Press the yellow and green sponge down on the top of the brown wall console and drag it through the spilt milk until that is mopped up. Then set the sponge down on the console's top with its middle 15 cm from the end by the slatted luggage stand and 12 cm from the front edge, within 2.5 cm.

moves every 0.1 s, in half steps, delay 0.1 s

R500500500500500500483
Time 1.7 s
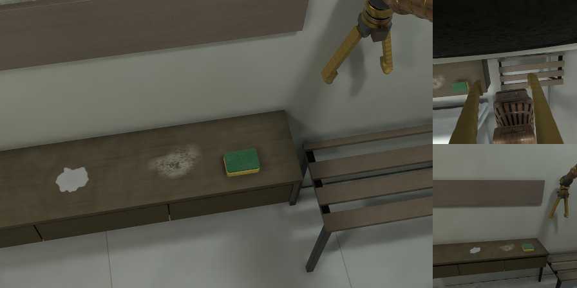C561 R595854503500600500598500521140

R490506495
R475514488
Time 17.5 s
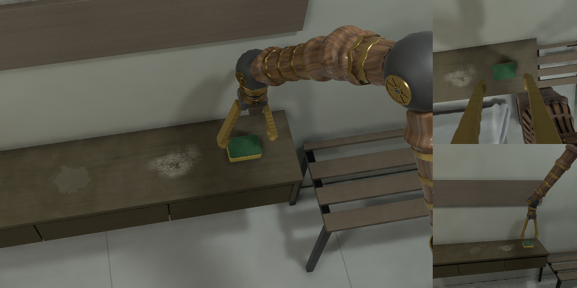C561 R524894475500600500598500519115

hold
hold
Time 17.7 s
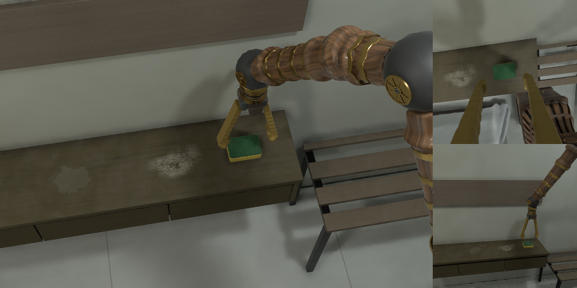C561 R524894475500600500598500519115

hold
hold
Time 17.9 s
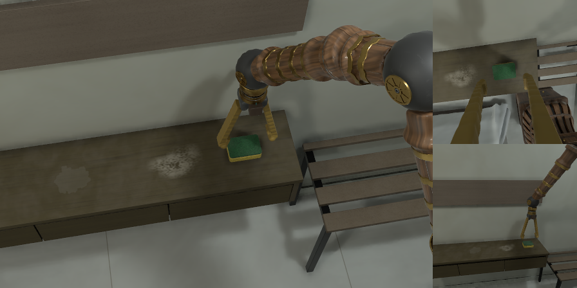C561 R524894475500600500598500519115

hold
hold
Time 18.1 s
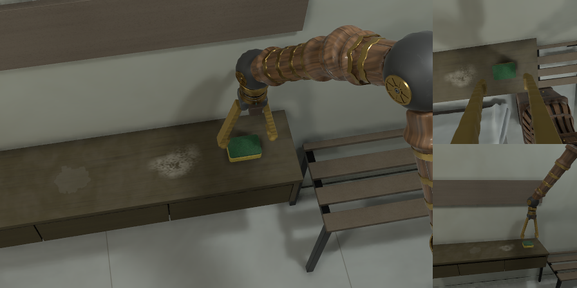C561 R524894475500600500598500519115

hold
hold
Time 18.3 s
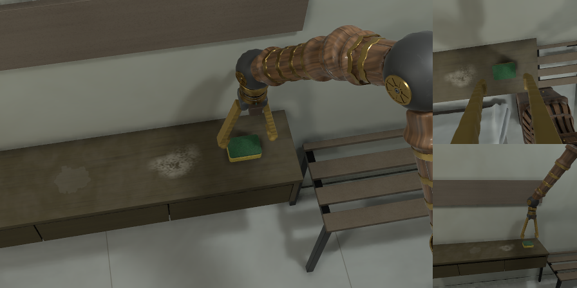C561 R524894475500600500598500519115

done
